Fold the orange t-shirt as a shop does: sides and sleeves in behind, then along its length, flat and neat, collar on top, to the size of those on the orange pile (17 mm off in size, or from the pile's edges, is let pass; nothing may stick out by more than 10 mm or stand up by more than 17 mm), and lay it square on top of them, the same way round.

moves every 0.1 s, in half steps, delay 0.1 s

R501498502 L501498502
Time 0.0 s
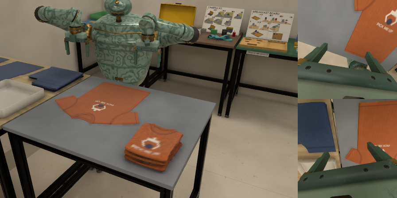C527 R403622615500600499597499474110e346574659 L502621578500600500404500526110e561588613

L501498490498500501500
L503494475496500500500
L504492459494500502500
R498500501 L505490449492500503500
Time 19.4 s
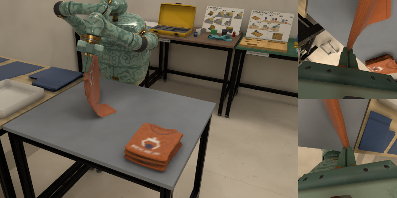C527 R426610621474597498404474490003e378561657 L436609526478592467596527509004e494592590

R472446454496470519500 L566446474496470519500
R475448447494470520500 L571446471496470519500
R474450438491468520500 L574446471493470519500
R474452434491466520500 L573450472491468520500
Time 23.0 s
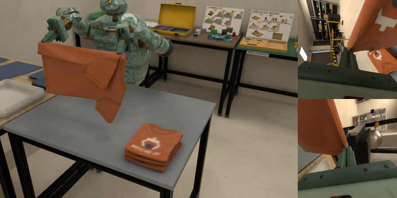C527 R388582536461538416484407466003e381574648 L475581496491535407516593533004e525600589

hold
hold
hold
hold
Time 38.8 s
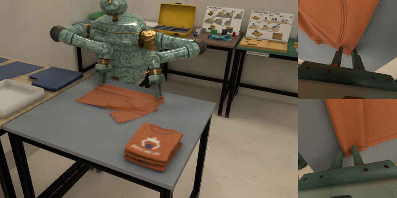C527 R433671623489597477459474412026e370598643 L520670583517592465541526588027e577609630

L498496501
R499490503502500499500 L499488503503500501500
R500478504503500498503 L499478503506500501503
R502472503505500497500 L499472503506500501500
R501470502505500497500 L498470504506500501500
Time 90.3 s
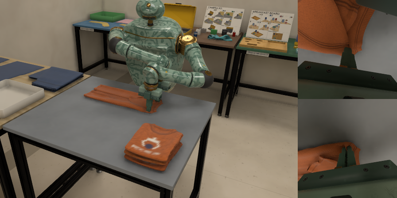C527 R518673577492600495591505458003e460605613 L505673551495600502591506458000e577634568

L500484500499500498511
L501486502499500498532
L498490501
L497492502
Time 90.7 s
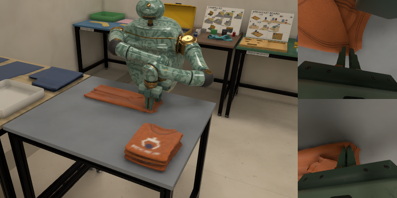C527 R518673577492600495591505458003e459607613 L506670551496600502591505458023e577632567

L497494502
L496496500
L496498500
hold
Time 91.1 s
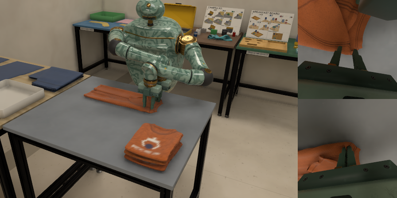C527 R518673577492600495591505458003e459607613 L505668552496600502591504458032e576631566

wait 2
L501502502
L501506502501500502500
L501510502
L501512502
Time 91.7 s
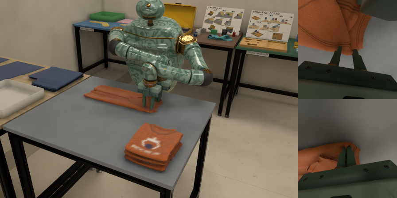C527 R518673577492600495591505458003e459607613 L505669552495600502591505458032e576631566

L501510502
L500510500
L500510500
L501510502
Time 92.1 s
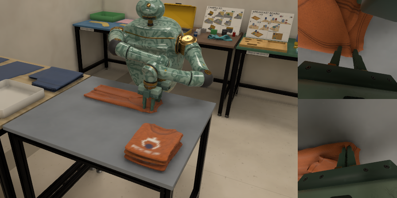C527 R518673577492600495591505458003e459607613 L505671552495600502591505458032e576633567

L501510502
L500510500
R500500500 L500498500
hold
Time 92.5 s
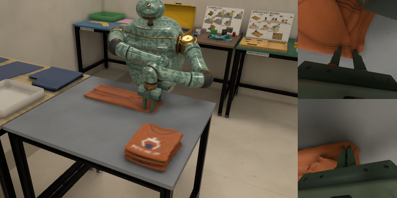C527 R518673577492600495591505458003e459607613 L505673552495600502591506458032e577634567

hold
hold
hold
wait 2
L500502500
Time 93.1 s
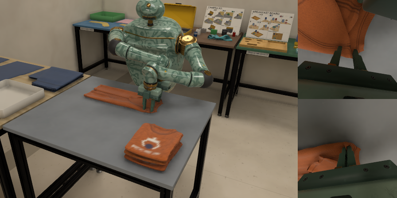C527 R518673577492600495591505458003e459607613 L505672552495600502591505458032e577634567

L500504500
hold
L501504502
hold
L500504500500500500493
hold
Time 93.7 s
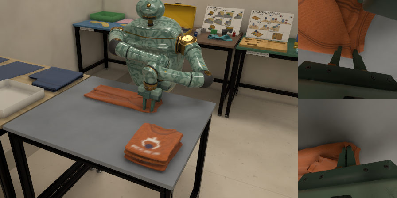C527 R518673577492600495591505458003e459607613 L505673552495600502591506458032e577634567

L501506502500500500496
L501506502501500502500
L503506501501500502494
hold
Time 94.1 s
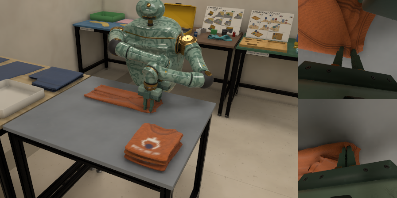C527 R518673577492600495591505458003e459607613 L504673552493600503591507458017e577634567

L502504499503500501496
hold
L502506499501500502495
L503506501501500502500
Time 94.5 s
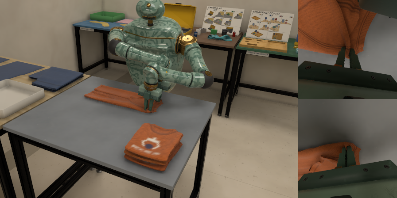C527 R518673577492600495591505458003e459607613 L504673552492600504590509458009e577635568

L503506501501500502497
L502504499501500502500
hold
L500506500
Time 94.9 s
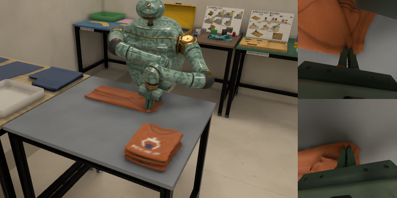C527 R518673577492600495591505458003e459607613 L505673552490599504590511458005e578635568

hold
L502504499500500500490
hold
L501506502
hold
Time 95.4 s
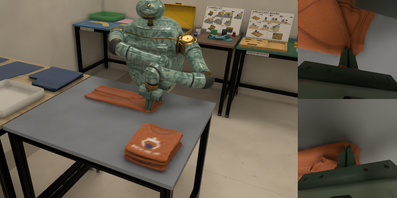C527 R518673577492600495591505458003e459607613 L505673552490599504590511458003e578635568

hold
R500494500 L500498500
R501486502 L500490500
R499480503 L500484500
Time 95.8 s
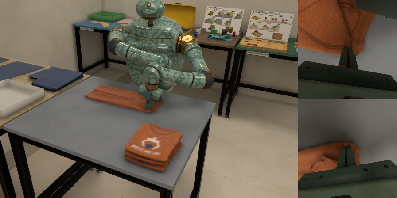C527 R518672577492600495591505458003e459607613 L505672552490599504590511458002e578635568

R498476501499500498500 L498478501499500498500
R497474502 L497474502
R496472505 L497472502499500498500
R496470505 L497470502500500496500
